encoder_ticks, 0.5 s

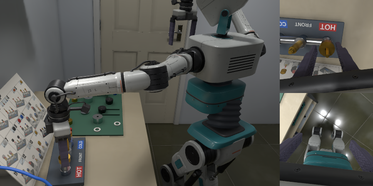R joints 133 6 -86 90 -47 98 -92, 302 40 362, 0 0 -100, 0 -100 0, 128. L joints 77 127 -94 64 104 -81 -163, -11 776 89, 0 0 -100, -99 14 0, 50. Torso joints 332. Base. Camera -692 910 685, 76 -48 -45, -51 -86 6
3556,2119,1073,3069,1509,3158,1003,128,2925,3497,974,2775,3227,1132,195,50,332,0,0,2048

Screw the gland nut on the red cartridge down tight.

3556,2119,1073,3069,1509,3158,1003,128,2888,3495,965,2773,3267,1155,867,50,332,0,0,2048
